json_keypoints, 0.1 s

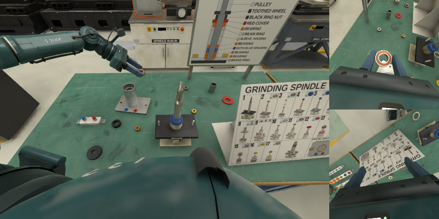R 386 -306 391, 0 0 -100, 0 100 0, 110. L 557 259 179, 30 -68 -67, -92 -40 0, 46. Base. Head 15 50. Camera 104 20 502, 62 17 -77, 26 -97 0
{"right": {"points": [386.4, -306.0, 510.9, 386.3, -371.0, 390.9, 386.4, -241.0, 390.9]}, "left": {"points": [521.4, 341.1, 259.8, 526.6, 246.3, 179.4, 587.0, 272.5, 179.4]}, "base": [0.0, 0.0, 0.000], "head": [0.263, 0.873]}

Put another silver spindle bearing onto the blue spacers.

{"right": {"points": [386.2, -306.0, 511.0, 386.2, -371.0, 391.0, 386.2, -241.0, 390.9]}, "left": {"points": [490.0, 314.9, 290.0, 493.3, 220.5, 210.2, 549.3, 241.8, 209.7]}, "base": [0.1, 0.0, 0.000]}
